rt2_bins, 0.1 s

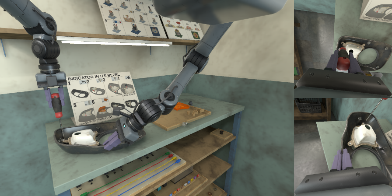R 279 196 896, 44 63 -65, 89 -23 39, 6. L 464 328 1044, 4 -1 -100, -7 -100 1, 32. Base. Camera -224 364 1217, 79 -55 -26, -58 -82 -2

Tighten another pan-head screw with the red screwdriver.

0 128 128 128 128 128 128 254 128 128 128 127 129 87 254 128 128 128
